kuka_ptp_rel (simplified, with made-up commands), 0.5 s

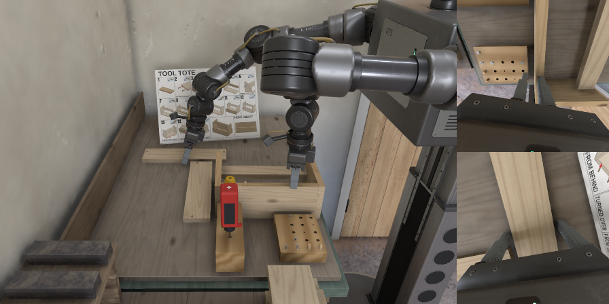R joints 78 23 -122 51 -40 2 -51, 691 -328 34, 30 -1 -96, -3 -100 0, 98. L joints 95 0 -116 120 -65 -8 10, 360 43 159, 0 0 -100, -27 -96 0, 20. Torso joints 839. Base. Camera 585 860 741, -4 -86 -51, -100 4 1

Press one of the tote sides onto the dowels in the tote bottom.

R: PTP_REL {A1 -0.05, A2 -0.44, A3 -0.02, A4 -0.73, A5 -0.10, A6 0.35, A7 -0.08}
L: PTP_REL {A1 0.01, A2 0.01, A3 0.00, A4 0.08, A5 0.00, A6 -0.04, A7 0.06}
